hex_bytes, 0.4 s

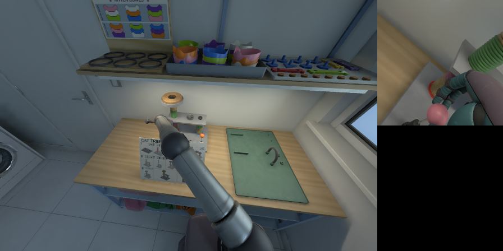R -171 703 687, 1 100 3, 7 -3 100, 26, tips 15 27 124, 24 68 125, 6 68 125, -10 43 56, -22 42 51. Base. Camera 863, 0 69 73, 100 0 0

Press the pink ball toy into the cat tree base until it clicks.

7FD7F6842800800800E24800800800800800800800800800800800800800800800800800800
